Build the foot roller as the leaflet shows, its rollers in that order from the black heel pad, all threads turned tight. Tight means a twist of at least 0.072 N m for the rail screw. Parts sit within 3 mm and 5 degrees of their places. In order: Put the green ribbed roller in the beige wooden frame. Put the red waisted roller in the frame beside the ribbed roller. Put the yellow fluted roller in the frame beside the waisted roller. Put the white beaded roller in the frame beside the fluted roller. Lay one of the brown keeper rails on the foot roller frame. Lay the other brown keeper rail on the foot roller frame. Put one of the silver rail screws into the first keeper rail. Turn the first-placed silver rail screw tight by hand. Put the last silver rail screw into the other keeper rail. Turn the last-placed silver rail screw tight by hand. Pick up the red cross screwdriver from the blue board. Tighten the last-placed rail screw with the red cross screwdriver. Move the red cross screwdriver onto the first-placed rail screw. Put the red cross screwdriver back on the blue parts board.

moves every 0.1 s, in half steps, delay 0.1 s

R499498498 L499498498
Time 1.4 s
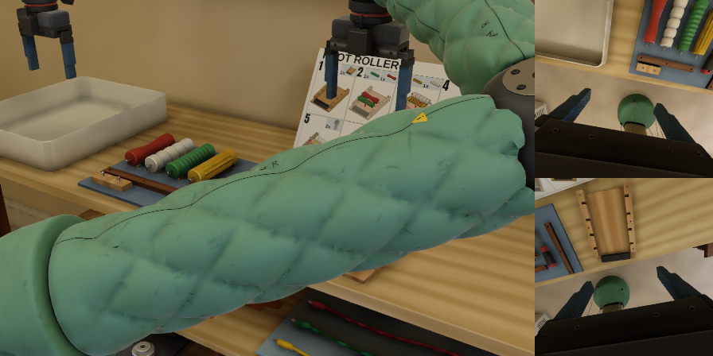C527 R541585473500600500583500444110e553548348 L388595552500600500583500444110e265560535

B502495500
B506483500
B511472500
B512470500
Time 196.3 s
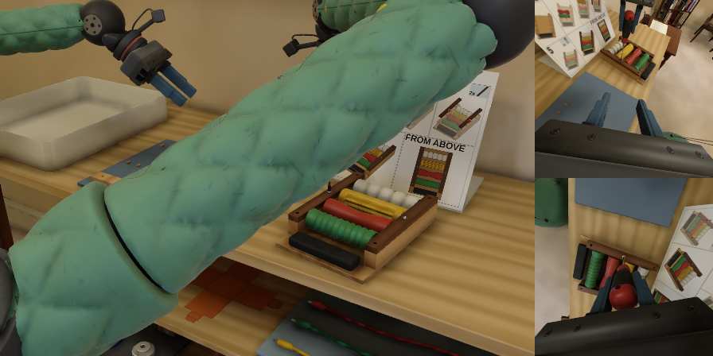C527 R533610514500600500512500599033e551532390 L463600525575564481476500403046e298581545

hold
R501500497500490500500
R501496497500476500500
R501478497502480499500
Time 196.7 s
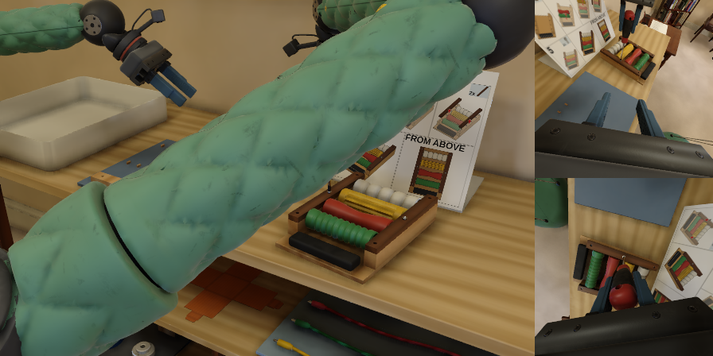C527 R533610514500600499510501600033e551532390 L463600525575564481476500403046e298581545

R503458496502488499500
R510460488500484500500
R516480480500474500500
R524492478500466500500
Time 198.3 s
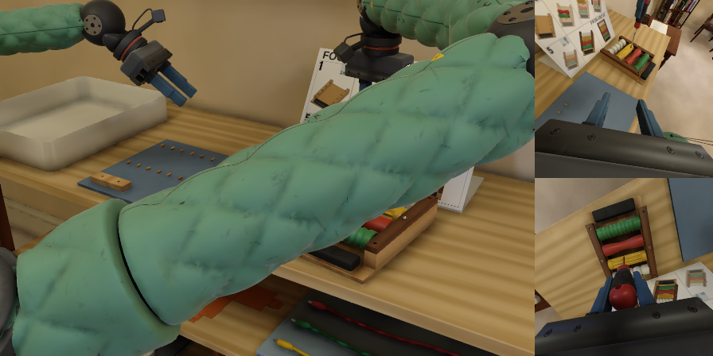C527 R551604499500600500424500565033e561542372 L464600525575564481476500403046e298581545

R524496478500464500500
R524496478500464500500e507514492
R526496477500464500500e505510493
R525496475500464500500
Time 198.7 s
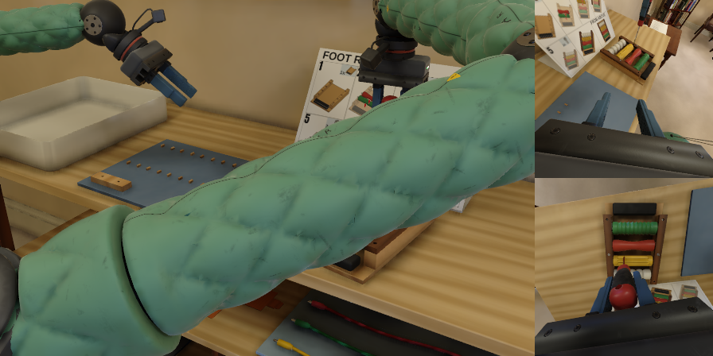C527 R557604495500600500409500541033e563545367 L464600525575564481476500403046e298581544

R523496476500464500500
R524498478500464500500
R523498479500466500500
R517498482500472500500
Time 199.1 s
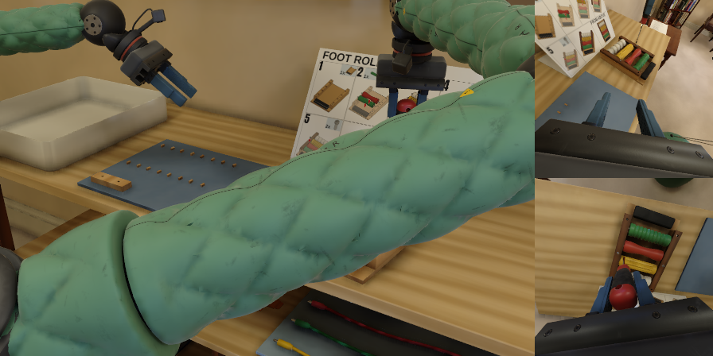C527 R563604490500600500401500515033e565548362 L464600525575564481476500403046e298581544

R513498486500480500500
R505496493499488498500
R501496497
hold
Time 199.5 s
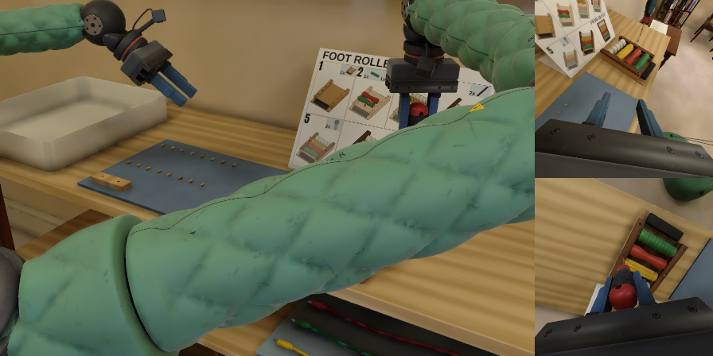C527 R566604487500600500400500498033e566550360 L464600525575564481476500403046e298581544

hold
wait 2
R497494499
R496494500
hold
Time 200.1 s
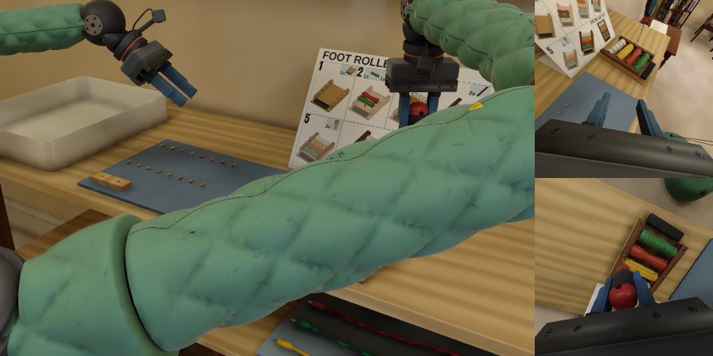C527 R566604487500600500400500498033e566550360 L464600525575564481476500403046e298581545

hold
hold
R498510496
R498520496
R499520498503500501500
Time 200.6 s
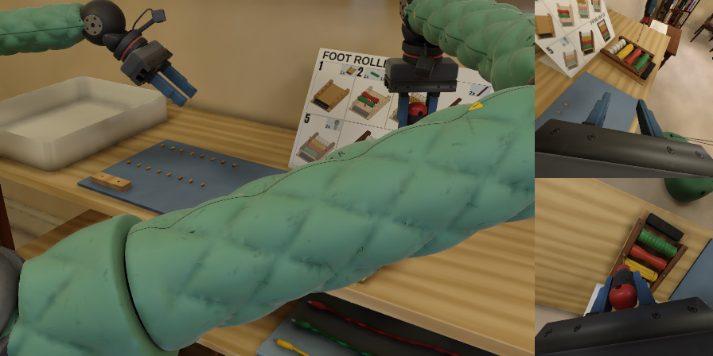C527 R566605487500600500400500498033e566551360 L464600525575564481476500403046e298581545

R497514499
R497510499
R499508498500502500500e498498517
R499506498500516500500e498496517
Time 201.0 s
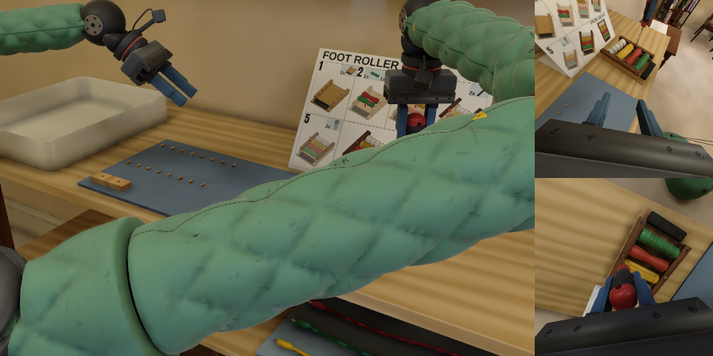C527 R566609487500600501400500498033e567553359 L464600525575564481476500403046e298581544

R499506498499530498500
R499506498498538501500
R501506497498538501500
R501506497500538500500
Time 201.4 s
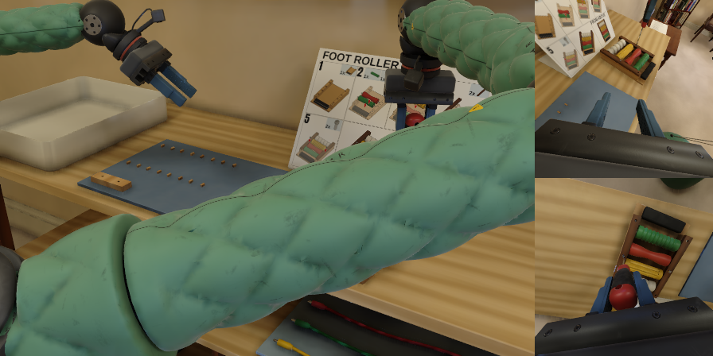C527 R566609487500600501401500517033e567551360 L463600525575564481476500403046e298581545

R499506498500538500500
R499506498500540500500
R499506498500540500500e495494516
R499506498500538500500
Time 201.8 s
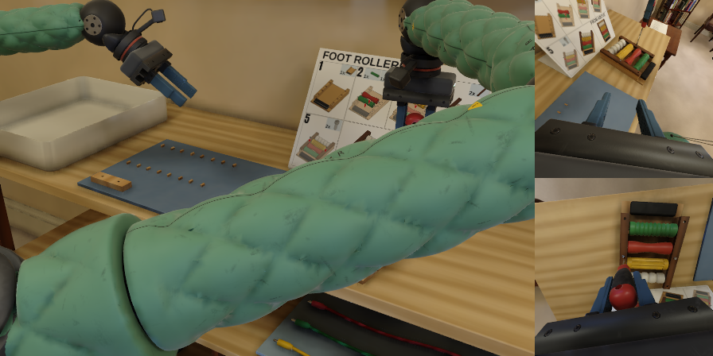C527 R566609487500600501410500544033e566550360 L464600525575564481476500403046e298581545

R499506498499538498500
R499506498500540500500
R501506497500540500500
R501506497500538500500
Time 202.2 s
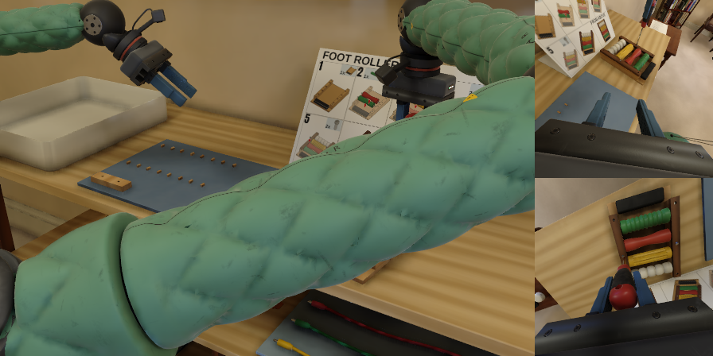C527 R566609487500600500427500568033e565548360 L464600525575564481476500403046e298581545

R501506497500538500500e496492518
R499506498499534498500
R499506498499530498500
R501506497500526500500
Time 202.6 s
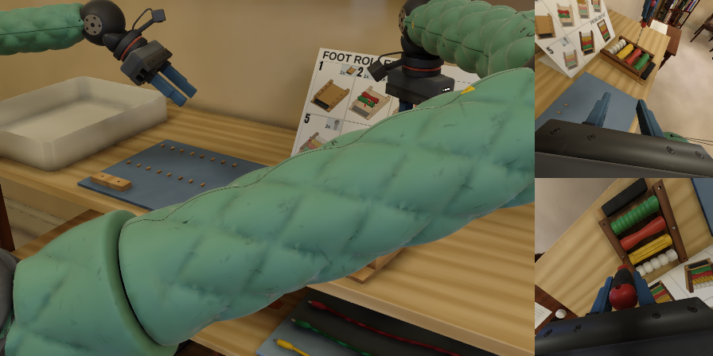C527 R566609487500600500447500585033e565546360 L464600525575564481476500403046e298581545

R501506497500520500500
R501506497500516500500
R501506497500512500500
hold
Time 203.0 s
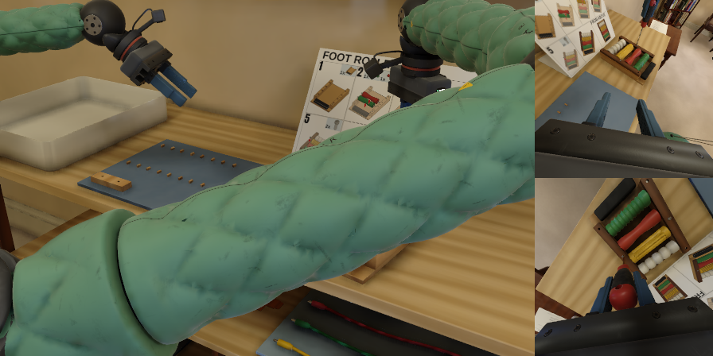C527 R566609487500600500460500592033e564546360 L464600525575564481476500403046e298581545

hold
R499504498499516498500
R499504498500532500500
R499504498500536500500
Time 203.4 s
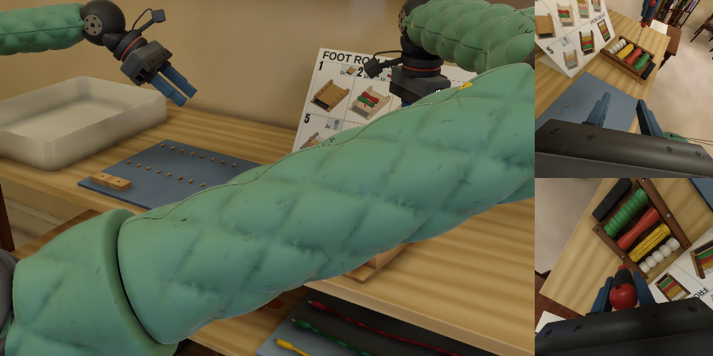C527 R566609487500600500468500595033e564545360 L464600525575564481476500403046e298581545

R499504498502536499500
R499504498502538499500e494490514
R501504497500538500500
R499504498500532500500
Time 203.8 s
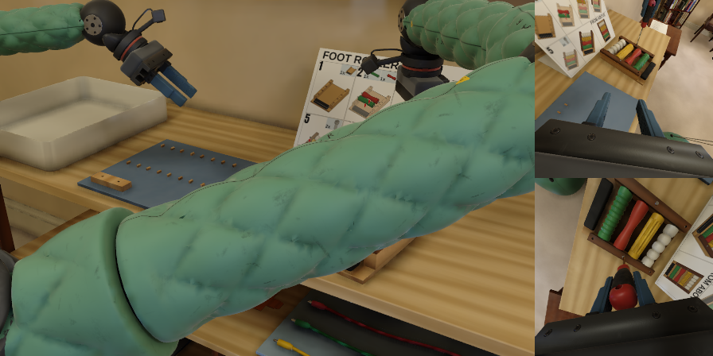C527 R566609487500600500496500600033e563543360 L464600525575564481476500403046e298581545

R500500500502528499500
R499500498502524499500
R499500498502520499500
R499500498501514497500
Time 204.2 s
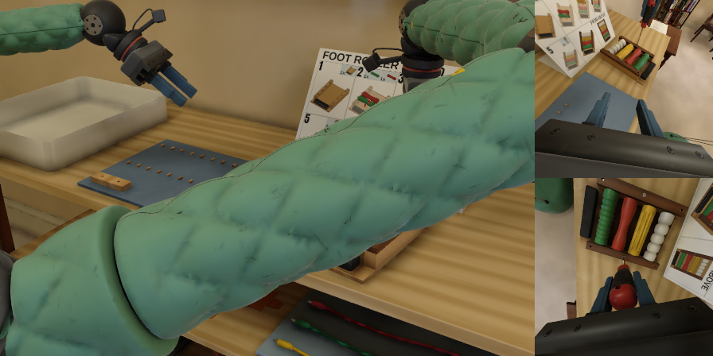C527 R566610487500600499517501598033e563542361 L464600525575564481476500403046e298581545

R499500498502510499500
R500500500502506499500
hold
hold
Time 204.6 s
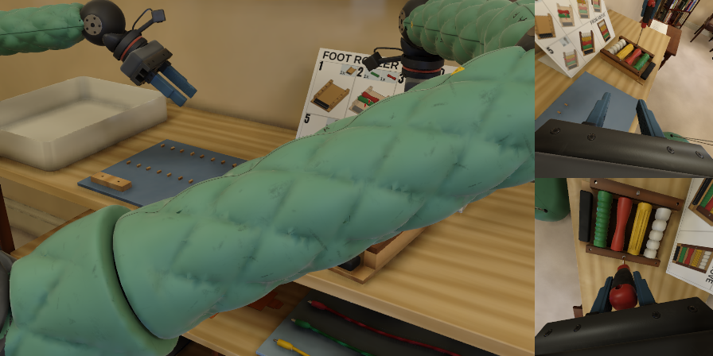C527 R566610487500600499525501597033e563542361 L464600525575564481476500403046e298581545

hold
R499500498502508499500
R499500498502512499500e507518512
hold
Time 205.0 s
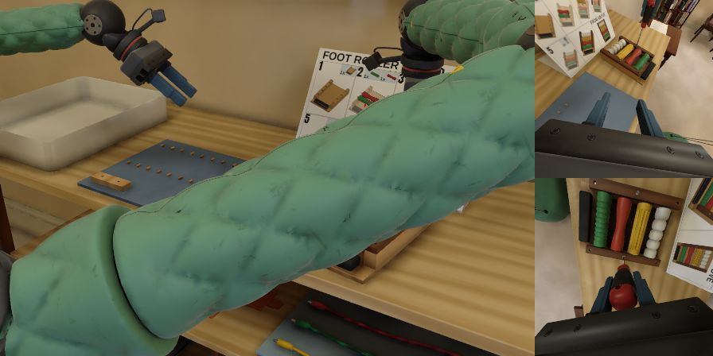C527 R566610487500600499527501596033e563542361 L464600525575564481476500403046e298581545

R499500498502504499500
hold
hold
R500500500502514499500
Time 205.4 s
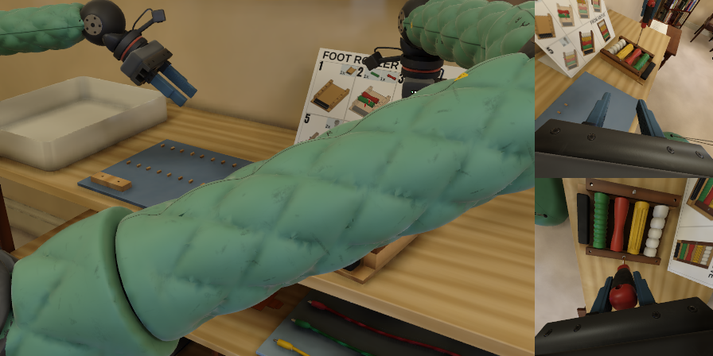C527 R566610487500600500531500595033e563543360 L464600525575564481476500403046e298581545

R500500500502528499500
R500500500502532499500
R500500500502532499500
R500500500502534499500e503510514
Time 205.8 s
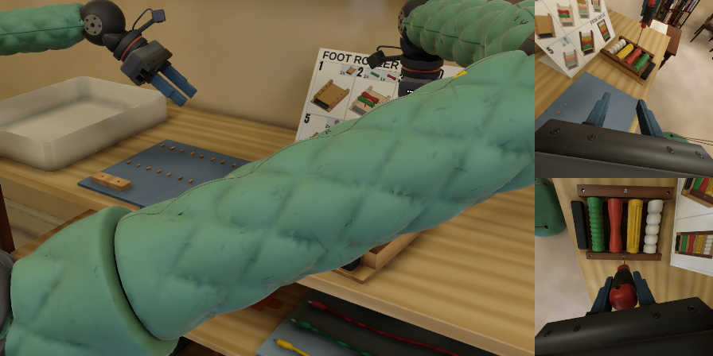C527 R566610487500600500542500591033e563543360 L464600525575564481476500403046e298581545

R500500500502534499500e508522514
R499500498502534499500
R499500498502534499500
R499500498502532499500
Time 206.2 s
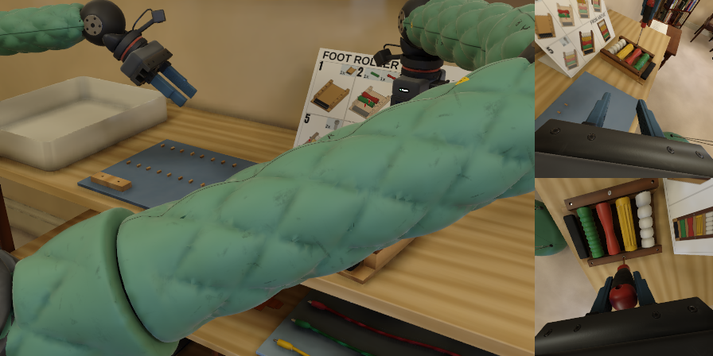C527 R566610487500600499565501576033e564544361 L464600525575564481476500403046e298581545

R500500500502530499500
R500500500500528500500
R500500500500522500500
R499500498502518499500
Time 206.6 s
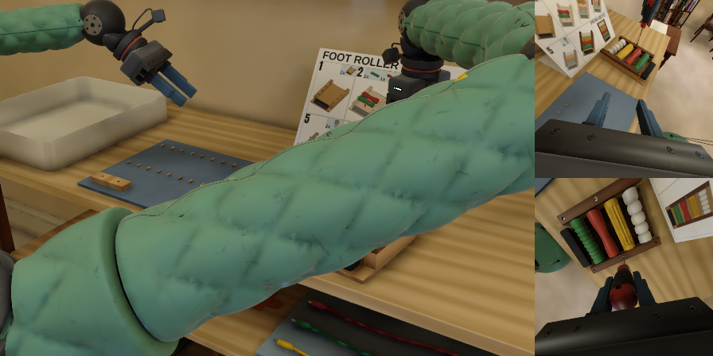C527 R566610487500600499579501561033e563544361 L464600525575564481476500403046e298581545

R499500498502514499500
hold
hold
R499500498501488497500
